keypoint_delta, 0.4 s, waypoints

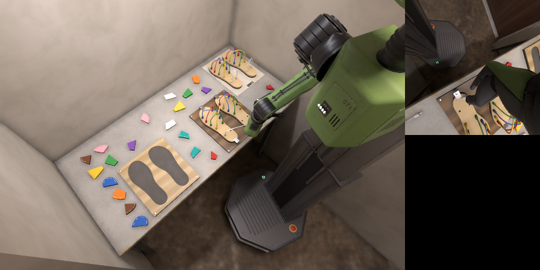R 248 1010 623, 11 73 67, -33 66 -67, 9, tips 15 30 125, 15 64 125, 7 44 74, -10 40 66. Base. Camera 1105, 1 87 49, 100 -1 0

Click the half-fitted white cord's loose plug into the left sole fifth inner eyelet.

R508531509452484517468494510t500500500i500500500m500500499r500500500 B500500500
